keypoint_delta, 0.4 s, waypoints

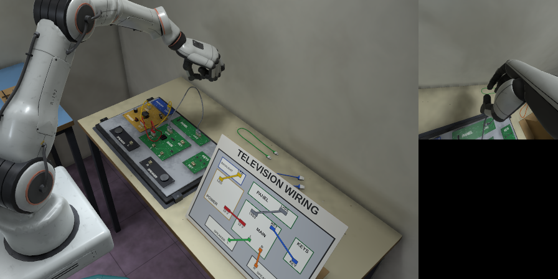R -13 750 1152, 6 99 11, 100 -7 5, 6, tips 25 47 155, 26 87 157, 9 61 106, -14 57 93, -30 55 85. Base. Camera 967, 0 67 74, 100 0 0

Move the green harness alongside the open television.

R499500500t500500500i500500500m500500500r500500500l501500500 B528403499
